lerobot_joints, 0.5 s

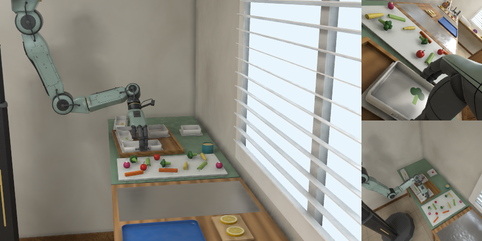R joints 15 13 91 -38 -100 80, 522 -245 47, -1 -1 -100, -23 -97 1, 102, tips 20 -4 149, 31 117 150, 9 117 150, -14 51 68. Torso joints 767. Base. Camera -306 -2372 743, 43 87 -25, 90 -44 0
{"j1.pos": 14.7, "j2.pos": 12.9, "j3.pos": 90.5, "j4.pos": -38.1, "j5.pos": -100.0, "j6.pos": 80.3, "grip.pos": 88, "thumb_x.pos": 19.6, "thumb_y.pos": -3.9, "thumb_z.pos": 148.6, "index_x.pos": 31.0, "index_y.pos": 117.1, "index_z.pos": 149.9, "middle_x.pos": 8.8, "middle_y.pos": 117.1, "middle_z.pos": 149.9, "ring_x.pos": -13.7, "ring_y.pos": 51.3, "ring_z.pos": 67.7, "t1.pos": 766.5, "forward.pos": 0.0, "left.pos": 0.0, "turn_left.pos": 0.0}

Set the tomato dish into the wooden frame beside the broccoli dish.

{"j1.pos": 14.7, "j2.pos": 13.5, "j3.pos": 94.5, "j4.pos": -38.8, "j5.pos": -103.6, "j6.pos": 77.5, "grip.pos": 100, "thumb_x.pos": 19.6, "thumb_y.pos": -12.6, "thumb_z.pos": 147.6, "index_x.pos": 31.0, "index_y.pos": 124.5, "index_z.pos": 149.4, "middle_x.pos": 8.3, "middle_y.pos": 125.4, "middle_z.pos": 149.9, "ring_x.pos": -13.6, "ring_y.pos": 48.5, "ring_z.pos": 78.2, "t1.pos": 766.5, "forward.pos": 0.0, "left.pos": 0.0, "turn_left.pos": 0.0}
